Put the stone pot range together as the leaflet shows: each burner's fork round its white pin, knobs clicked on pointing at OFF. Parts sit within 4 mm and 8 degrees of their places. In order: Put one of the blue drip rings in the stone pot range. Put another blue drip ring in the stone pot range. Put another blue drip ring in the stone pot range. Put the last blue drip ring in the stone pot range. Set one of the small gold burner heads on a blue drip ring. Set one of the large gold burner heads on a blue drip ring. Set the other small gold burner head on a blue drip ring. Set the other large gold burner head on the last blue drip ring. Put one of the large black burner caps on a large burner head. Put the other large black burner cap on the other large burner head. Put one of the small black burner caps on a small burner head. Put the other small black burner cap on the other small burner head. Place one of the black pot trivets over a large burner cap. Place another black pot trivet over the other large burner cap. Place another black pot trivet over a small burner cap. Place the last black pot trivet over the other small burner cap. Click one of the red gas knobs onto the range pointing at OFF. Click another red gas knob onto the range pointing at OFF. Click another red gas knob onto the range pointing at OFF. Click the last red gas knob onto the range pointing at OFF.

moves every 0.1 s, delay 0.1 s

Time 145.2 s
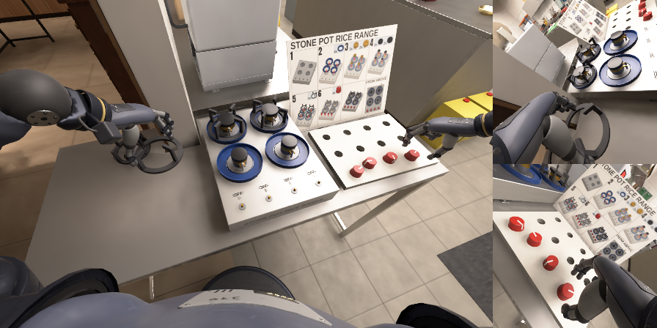C555 R635617346500600499438501579057t515511624i524583625m507582626r490540566l479539559e634553254 L445589327496600503448500414096t516514621i521405627m504385623r488399621l472400605e365556266

L555485505501501502500e544510569
L555485502e549505563
L555487499502500501500e553499555
L554490497502500501500e553496547
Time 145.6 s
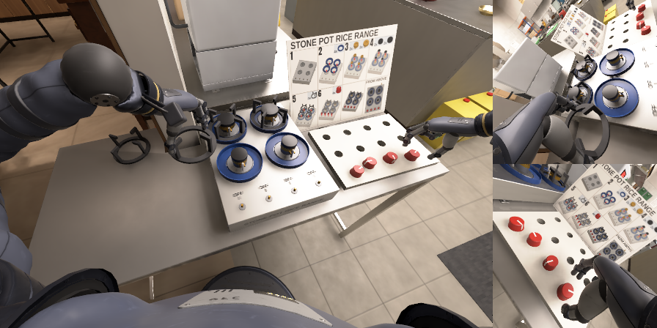C555 R635617346500600499438501579057t515511624i524583625m507582626r490540566l479539559e634553254 L468583330494600504448500415096t515514621i521405627m505385623r488399621l472400605e383562296

L550496496502500502500e553497539
L544506496e545501528
L533519497501501501500
L520529498
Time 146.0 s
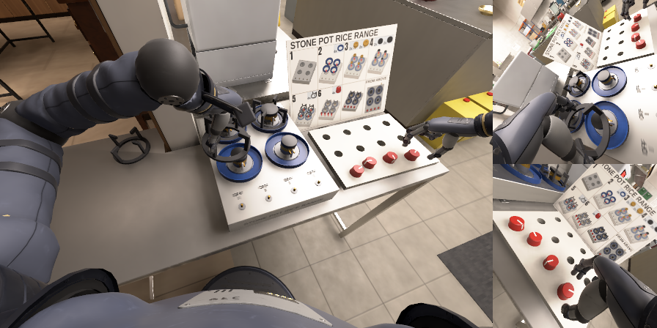C555 R635617346500600499438501579057t515511624i524583625m507582626r490540566l479539559e634553254 L490582328491599506448500415096t515514621i521405627m505385623r488399621l472400605e405562313

L509530498501500500500
L502523499t498495501m500517503
L500512499
hold
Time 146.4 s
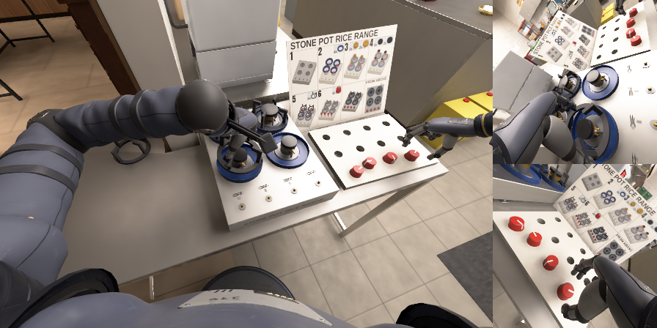C555 R635617346500600499438501579057t515511624i524583625m507582626r490540566l479539559e634553254 L496594328491599507448501415096t515514621i521405627m505385623r488399621l472400605e410569314

L500499499500500501500m500519503
hold
hold
L498500500501501500500
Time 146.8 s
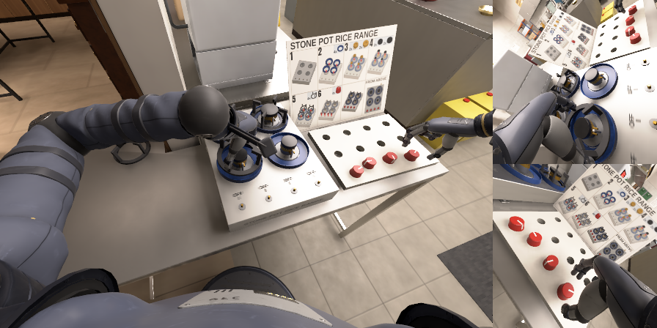C555 R635617346500600499438500579057t515511624i524583625m507582626r490540566l479539559e634553254 L495595328490599507448501415096t516515621i521405627m504385624r488399621l472400605e410569314

L498501500502501501500
L498504499502501501500
L500505499
L503503498
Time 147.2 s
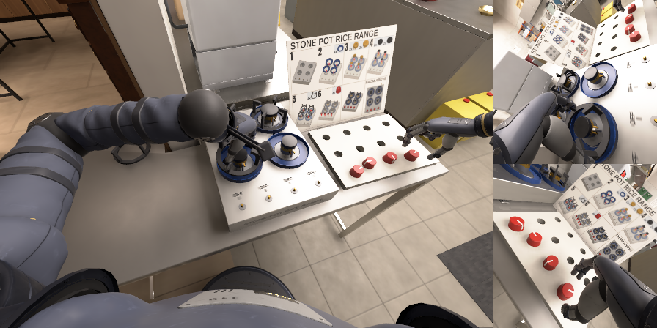C555 R635617346500600499438500579057t515511624i524583625m507582626r490540566l479539559e634553254 L495596328489599509447501415096t516515621i521405627m504385624r488399621l472400605e409570313

L505500496
L503502497498500497500
L499504500497500495500
L495506503496500493500
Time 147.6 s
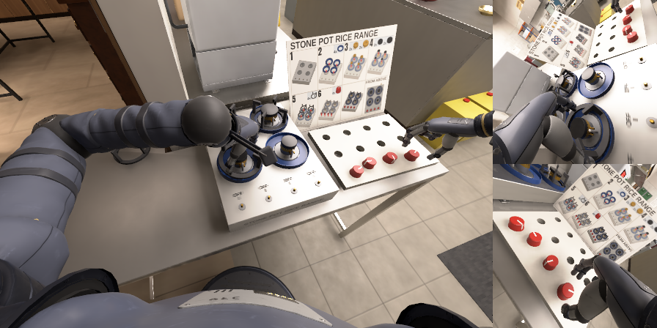C555 R635617346500600499438500579057t515511624i524583625m507582626r490540566l479539559e634553254 L496598327491599508447502416096t516515621i521405627m504385624r488399621l472400605e409571313

L493506504495500492500
L494505503496500494500
L497504502
L499502500
